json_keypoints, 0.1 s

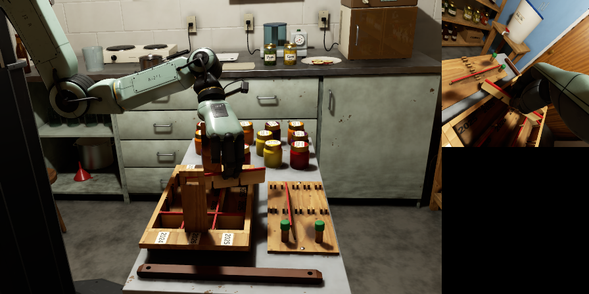R 592 66 114, 1 -9 -100, 65 -75 8, 0, tips 19 48 148, 31 65 150, 8 65 149, -13 52 67. Base. Camera 952 -715 531, -40 83 -38, 91 42 -5
{"arm": {"points": [590.5, 76.8, 233.7, 585.6, 73.4, 113.4, 598.6, 58.3, 115.0], "thumb": [19.2, 47.8, 148.0], "index": [30.6, 65.1, 149.7], "middle": [7.5, 65.1, 149.1], "ring": [-13.4, 52.2, 67.3]}, "base": [0.0, 0.0, 0.000]}

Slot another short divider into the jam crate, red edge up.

{"arm": {"points": [576.8, 66.7, 233.5, 569.9, 62.8, 113.3, 580.8, 45.5, 115.0], "thumb": [22.4, 70.6, 138.9], "index": [28.0, 53.1, 144.7], "middle": [6.9, 54.6, 143.8], "ring": [-13.4, 52.3, 67.3]}}
